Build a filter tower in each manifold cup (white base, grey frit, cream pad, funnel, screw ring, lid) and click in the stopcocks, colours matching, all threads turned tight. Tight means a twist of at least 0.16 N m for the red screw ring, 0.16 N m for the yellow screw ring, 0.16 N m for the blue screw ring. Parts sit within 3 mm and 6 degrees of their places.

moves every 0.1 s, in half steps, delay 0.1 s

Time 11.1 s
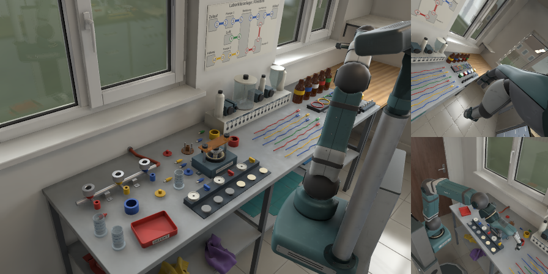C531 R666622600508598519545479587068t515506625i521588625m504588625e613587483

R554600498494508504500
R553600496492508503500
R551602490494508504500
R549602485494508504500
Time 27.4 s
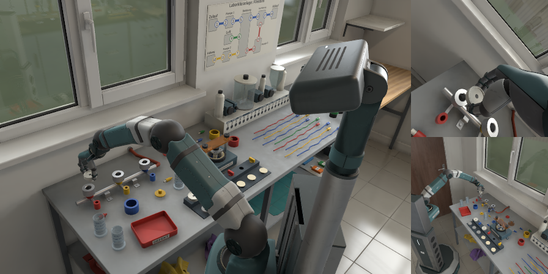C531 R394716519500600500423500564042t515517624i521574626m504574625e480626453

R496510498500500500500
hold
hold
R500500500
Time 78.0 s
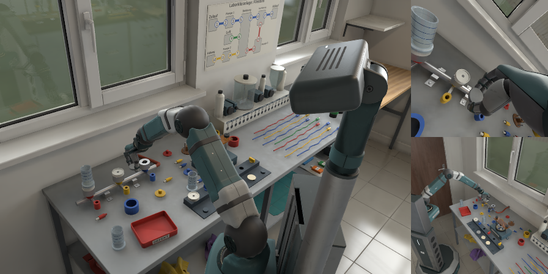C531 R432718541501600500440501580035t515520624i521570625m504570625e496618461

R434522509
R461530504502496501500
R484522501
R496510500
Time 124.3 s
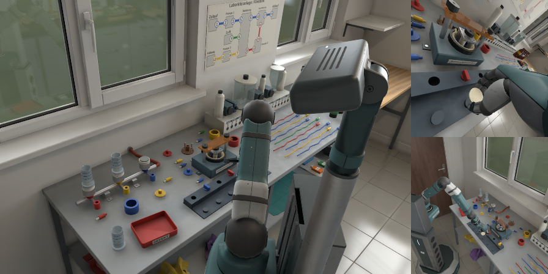C531 R552734554500600500513500599036t515520624i522571626m504571625e545613470

R401480476500480500500
R392484476500478500500
R387484478499478502500
R386484485499478502500
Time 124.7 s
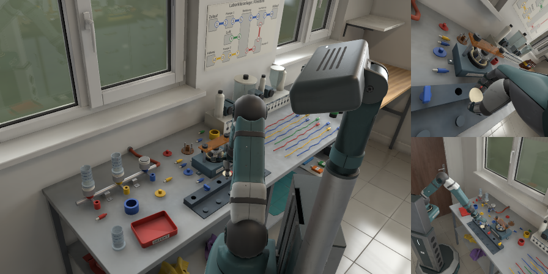C531 R534729550500600500500500600036t515520624i522571626m504571625e537608465

R383486490499478502500
R383486496500478500500
R383484501500478500500
R383484505500478500500
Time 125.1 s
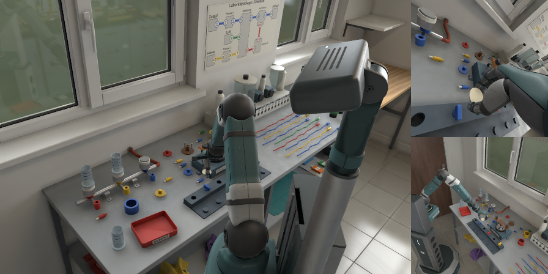C531 R511726547500600500484500599036t515520624i522571626m504571625e528606463

R384484512500480500500
R384484517499482502500
R384484521499482502500
R386484527500482500500
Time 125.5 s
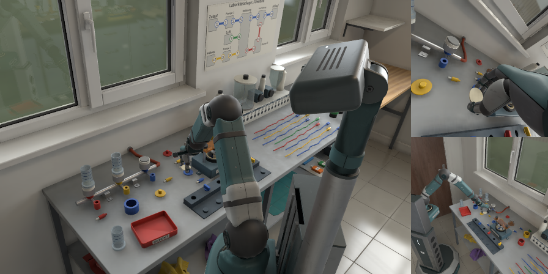C531 R487722550500600500470500595036t515520624i522571626m504571625e519608463

R390486533500484500500
R392486538502486501500
R393484541502488501500
R398484543502488501500
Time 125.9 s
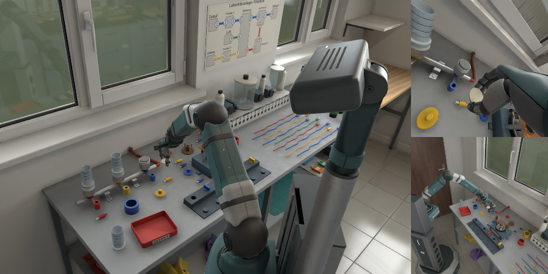C531 R465719556501600499459501591036t515520624i522571626m504571625e509615466

R407488545502490501500
R424502540502494501500
R447522528502496501500
R470528517
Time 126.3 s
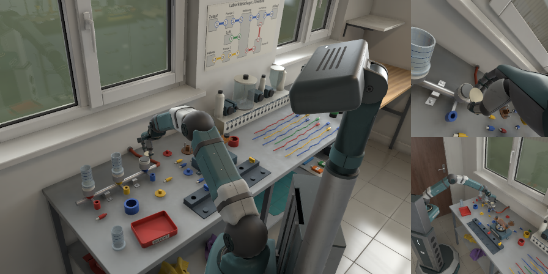C531 R446717565500600500452501588036t515520624i522571626m504571625e501628472

R488522508
R497510503500500500500
R498504499500500500500t501505499i499495499m501499500
hold
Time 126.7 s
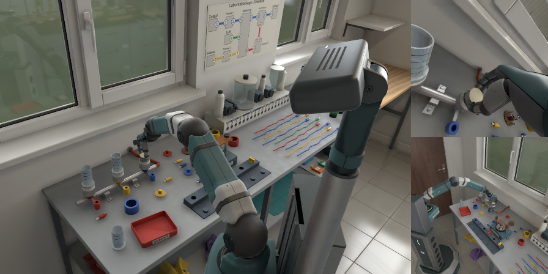C531 R442722568500600500451500587036t515520624i522571626m504571625e499634474

hold
hold
R503510499
R503520499
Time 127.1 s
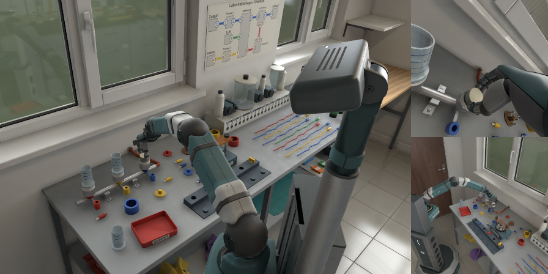C531 R442722568500600500451500587036t515520624i521571625m505571625e499634474

R501520498
R500510500
R500504500
hold
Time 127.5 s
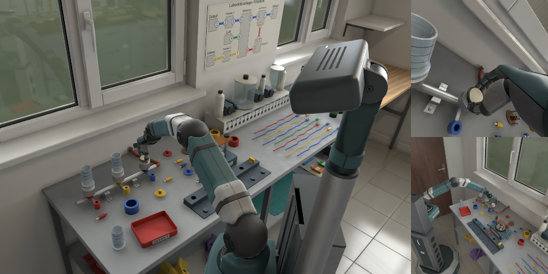C531 R442725568500600500451500587036t515520624i521571625m505571625e498635475

hold
hold
Rt500503500i500498500m500499500
R500502500t500501500i500500501m500499500
Rt500498500i500502500m500502500
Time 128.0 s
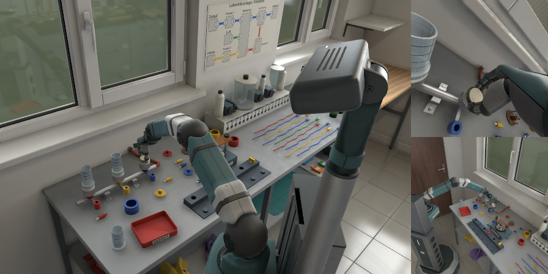C531 R442725568500600500451500587037t515520624i521571626m505571625e498635475

Rt500496500i500504500m500505500
Rt500492500i500509499m500509500
Rt500495500m500510500
Rm500506500
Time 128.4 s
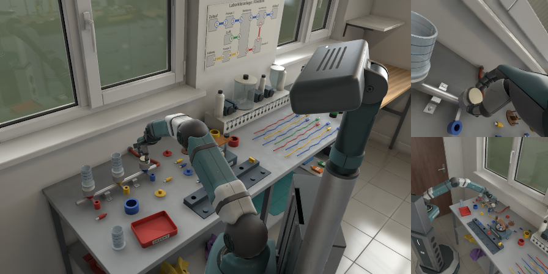C531 R442726568500600500451500587049t515514624i521578626m505578625e498635475

Ri500501500m500501500
R501486498t500495500i500505500m500504500
R499466497
R498450481500498500500
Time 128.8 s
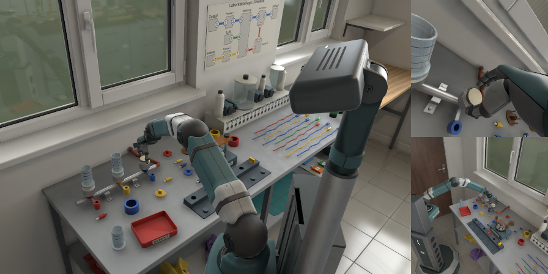C531 R442724568500600500451500587058t515511624i521583625m504583625e498635474

R496446456500496500500
R493450429500494500500
R491456405500492500500
R491460395500490500500
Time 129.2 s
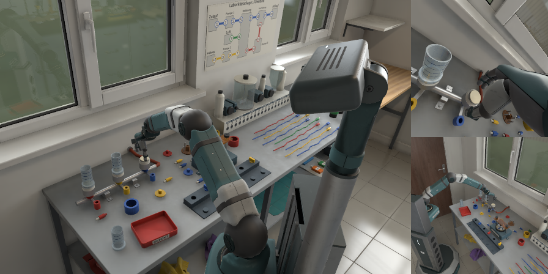C531 R441714557500600500448500586062t515509624i521585625m504585625e500623468

R489462389498488499500
R489472389498488499500
R489486391498488499500
R488502393498486499500
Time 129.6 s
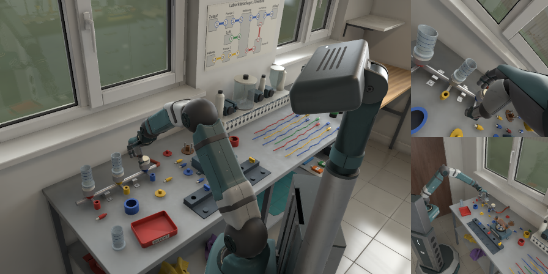C531 R440707534500600501441499581062t515509624i521585625m504585625e503608455

R489514391498486499500
R487522386498484499500
R488524382498484499500
R488524384498482499500
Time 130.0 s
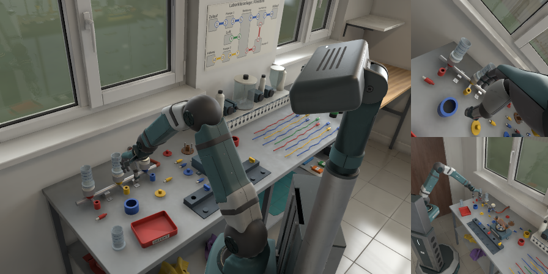C531 R438710512500600500433500574062t515509624i521585625m504585625e504600444

R488522384500482500500
R486522383500482500500
R486522383498480499500
R488522384498480499500
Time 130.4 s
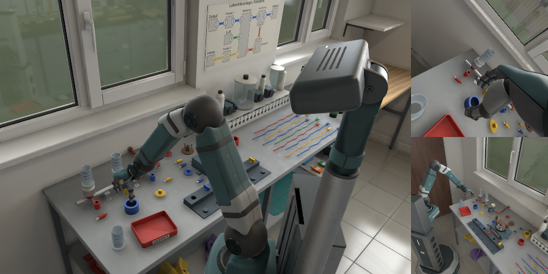C531 R436715488500600501424499565062t515509624i521585625m504585625e504596435

R487522386498478499500
R490528403498482499500
R491534430500486500500
R493532457499492502500
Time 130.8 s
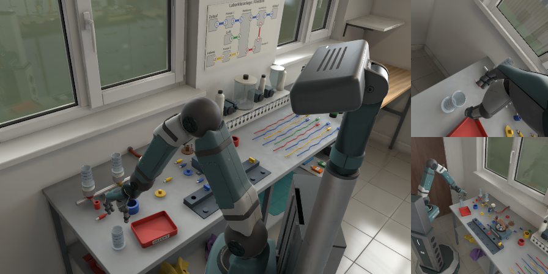C531 R434720467500600500416500554062t515509624i521585625m504585625e503594428

R496522480
R497510492
hold
hold
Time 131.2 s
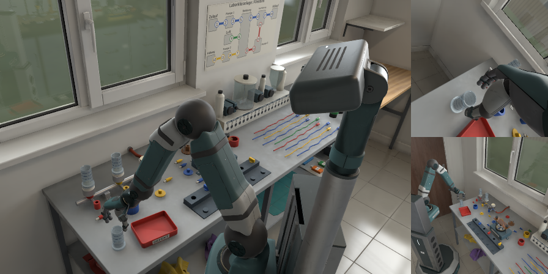C531 R434724463500600500414500551062t515509624i521585625m504585625e500596428

hold
R497516501
R497534501
R497546501
R497546501
